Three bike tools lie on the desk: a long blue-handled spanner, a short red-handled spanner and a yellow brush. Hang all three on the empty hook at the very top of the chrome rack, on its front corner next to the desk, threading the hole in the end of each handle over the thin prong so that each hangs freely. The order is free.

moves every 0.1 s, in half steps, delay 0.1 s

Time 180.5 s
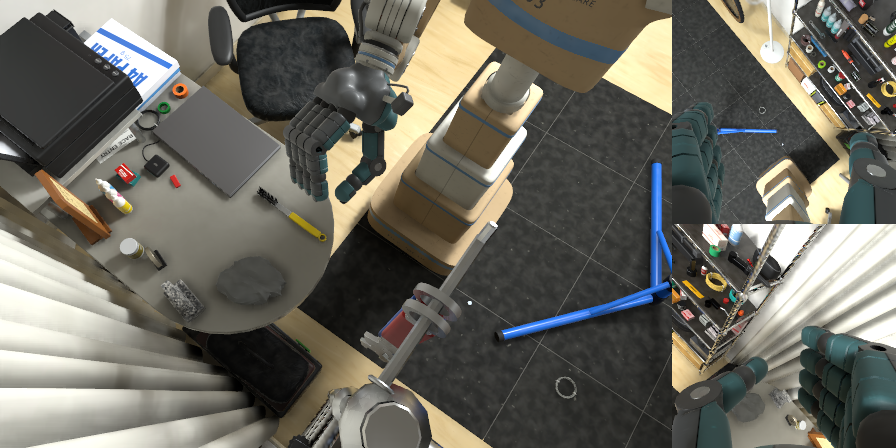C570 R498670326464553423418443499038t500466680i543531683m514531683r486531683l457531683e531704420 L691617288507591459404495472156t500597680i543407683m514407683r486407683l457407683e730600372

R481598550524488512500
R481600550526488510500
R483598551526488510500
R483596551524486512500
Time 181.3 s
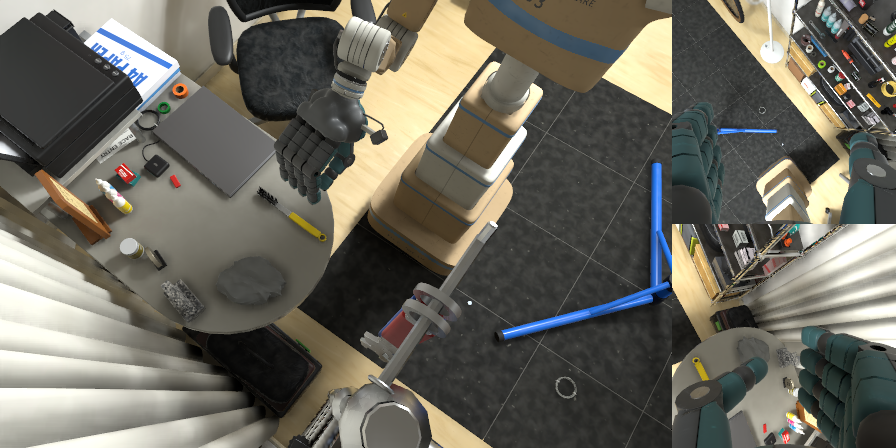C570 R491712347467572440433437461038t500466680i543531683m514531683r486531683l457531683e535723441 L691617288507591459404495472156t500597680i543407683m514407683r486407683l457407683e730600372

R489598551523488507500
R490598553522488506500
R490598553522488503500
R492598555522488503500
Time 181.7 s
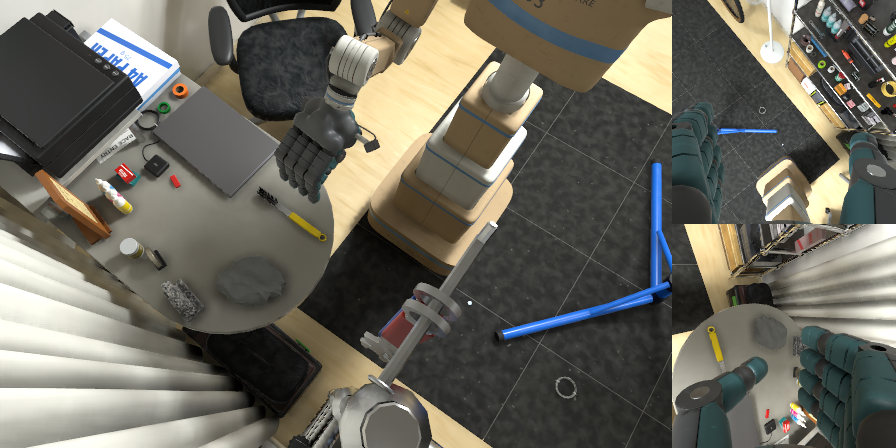C570 R489734358469580449440442444038t500466680i543531683m514531683r486531683l457531683e539730451 L691617288507591459404495472156t500597680i543407683m514407683r486407683l457407683e730600372

R492596555520488503500
R492596555520488503500
R493594553518492501500
R497586548516496498500
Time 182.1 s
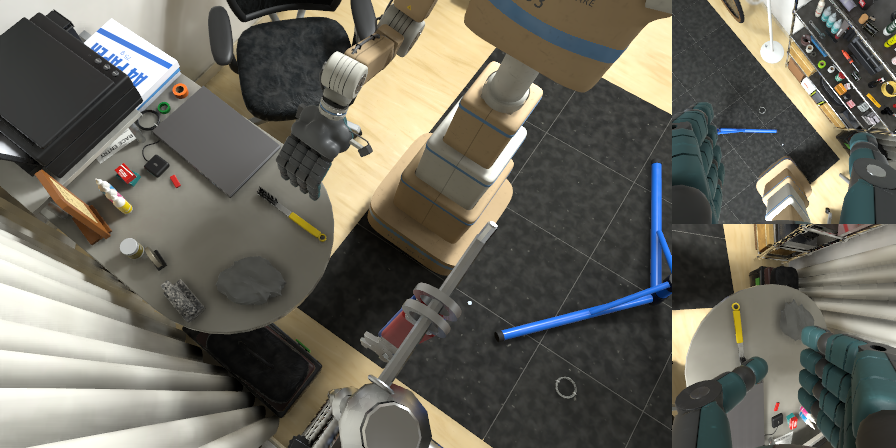C570 R488752368471586458446450432038t500466680i543531683m514531683r486531683l457531683e542734460 L691617288507591459404495472156t500597680i543407683m514407683r486407683l457407683e730600372

R498570540513498497500
R496552531510500497500
R499530518
hold
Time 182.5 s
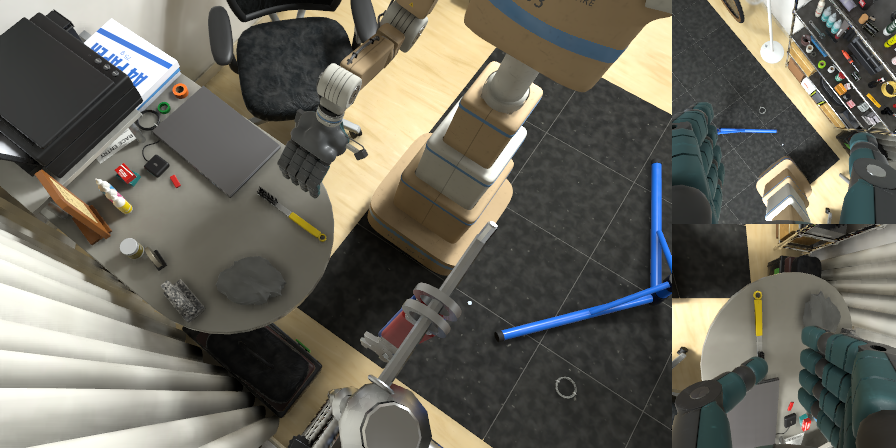C570 R487768377474591468447458426038t500466680i543531683m514531683r486531683l457531683e545736465 L691617288507591459404495472156t500597680i543407683m514407683r486407683l457407683e730600372

hold
hold
hold
R498508501e494504492 L500510507e490492507
R498520501e494516492 L500520507e490504507
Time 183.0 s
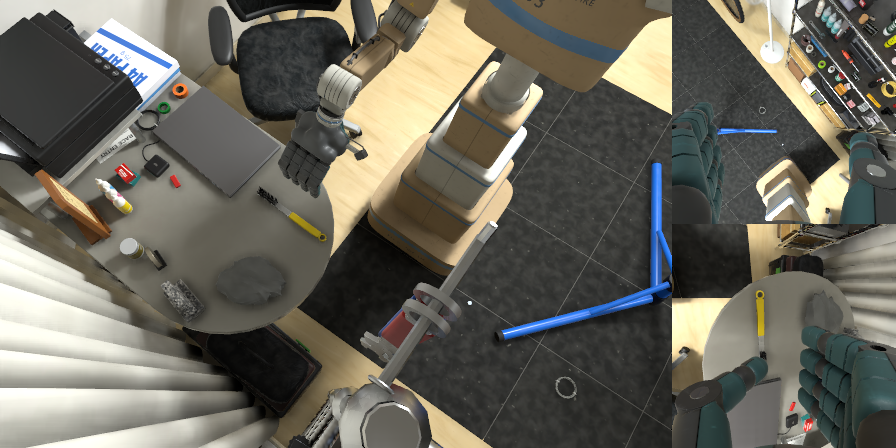C570 R487769377474591468447458426038t500466680i543531683m514531683r486531683l457531683e545736466 L691617288507591459404495472156t500597680i543407683m514407683r486407683l457407683e730600372

R498534504e495530494 L500534507e492518506
R500544503e498538494 L502546506e496532501
R501554504e501542494 L503556508e502548493
R501552504e499542496 L503554508e501546494
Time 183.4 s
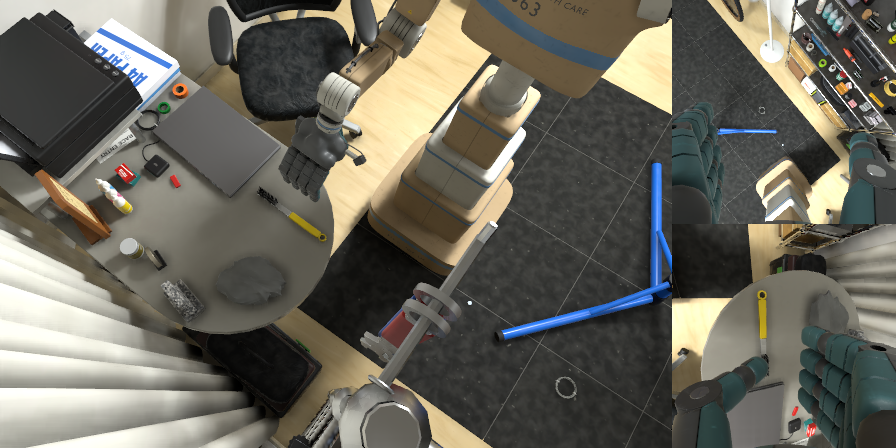C570 R487775377474591468447458426038t500466680i543531683m514531683r486531683l457531683e545742466 L690623288507591459404495472156t500597680i543407683m514407683r486407683l457407683e730607371

R500546503e498540494 L503548508e495534504
R500540503e494538492 L502544509e492526509
R498542504e494538492 L500542510e492526509
R498542504e497538492 L502544509e494530505
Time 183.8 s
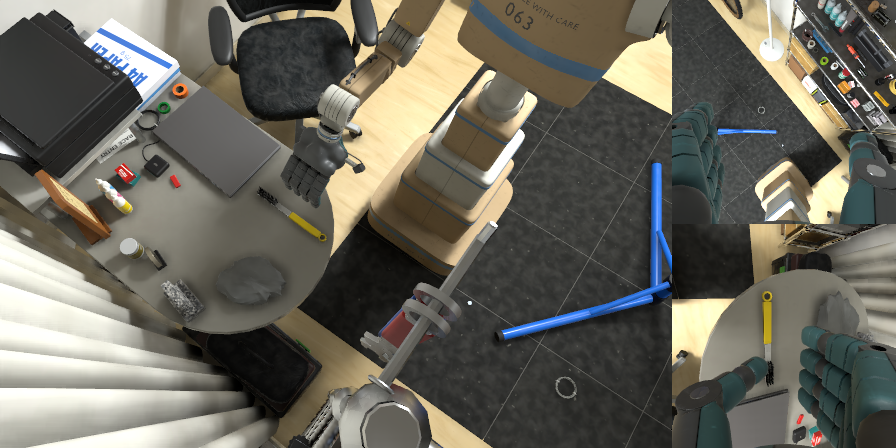C570 R487786377474591468447458426038t500466680i543531683m514531683r486531683l457531683e546751466 L690635288507591459404494472156t500597680i543407683m514407683r486407683l457407683e731618370

R500540503e497538492 L503542508e493526508
R501540502e495538491 L503542508e492524509
R501542502e497538492 L503544508e495528506
R500542503e497538492 L503544508e494528505
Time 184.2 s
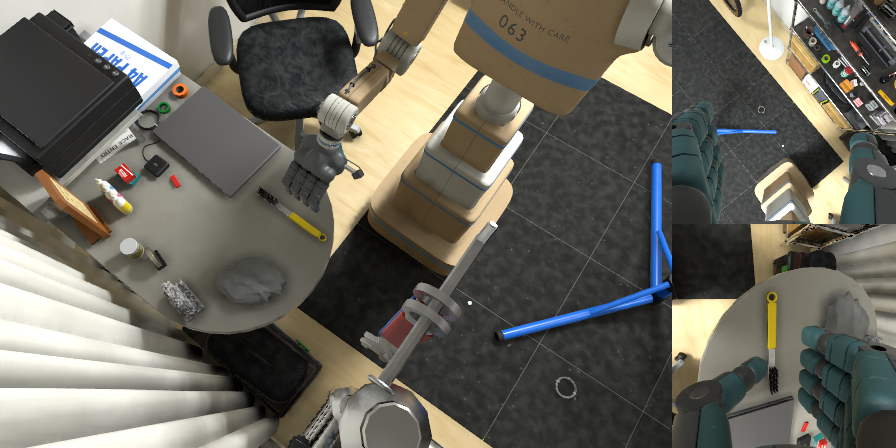C570 R487794377474591468447458426038t500466680i543531683m514531683r486531683l457531683e545760466 L690642288507591459404495472156t500597680i543407683m514407683r486407683l457407683e731627370

R500542503e495538494 L502544506e494530505
R500540503e495538494 L502542509e493528508
R500540503e494538492 L502542509e492526509
R500532503e493538490 L502534509e487514515
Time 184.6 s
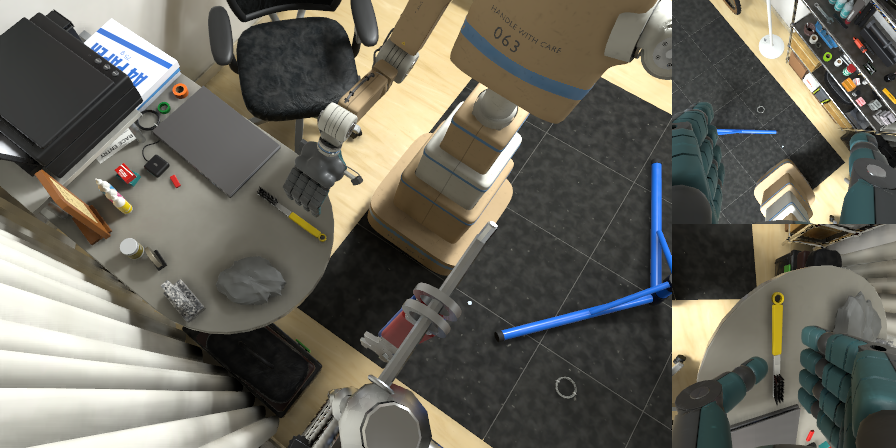C570 R487804377474591468447458426038t500466680i543531683m514531683r486531683l457531683e546769466 L690652288507591459404494472156t500597680i543407683m514407683r486407683l457407683e731636369

R500520503e491528492 L503522508e485500519
hold
L502504509
hold
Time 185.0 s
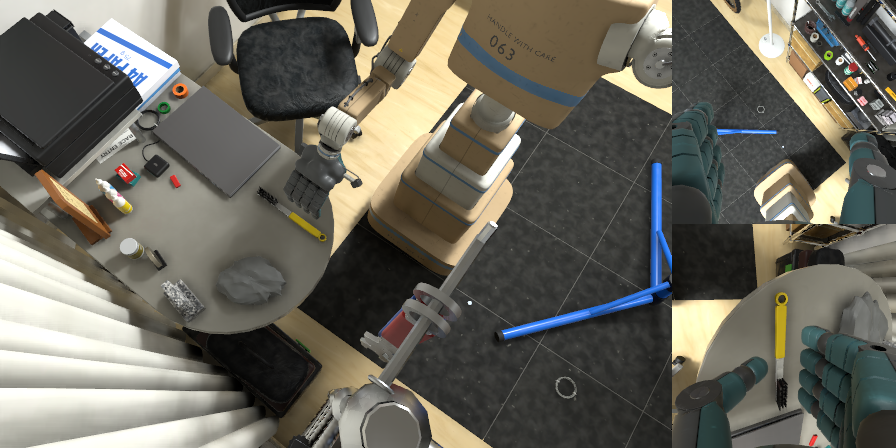C570 R487807377474591467447458426038t500466680i543531683m514531683r486531683l457531683e545775466 L691655288507591459404495472156t500597680i543407683m514407683r486407683l457407683e730640371

hold
hold
R494512495506500495500
R487522487513500487500
